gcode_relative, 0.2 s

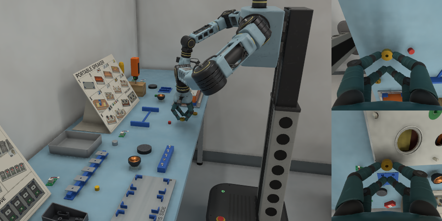R 439 -327 87, 14 -1 -99, 4 100 0, 22, tips 19 -19 131, 19 20 131, -19 8 130, -19 -7 130. L 348 140 43, 0 -14 -99, 100 -4 0, 20, tips 19 18 131, 19 -18 131, -19 -6 130, -19 6 130. Base. Camera 137 1385 597, 21 -90 -39, -97 -23 -1

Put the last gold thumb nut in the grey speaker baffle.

T1 G91 G1 X-0.9 Y1.6 Z12.0 A0.0 B0.0 C0.0 S37.2
T1 M100 (thumb) 0.0 -9.4 0.1
T1 M100 (index) 0.0 10.0 0.2
T1 M100 (middle) 0.0 15.6 0.3
T1 M100 (ring) 0.0 -15.7 0.3
T2 G91 G1 X-10.0 Y22.7 Z31.6 A0.0 B0.0 C0.0 S5.1
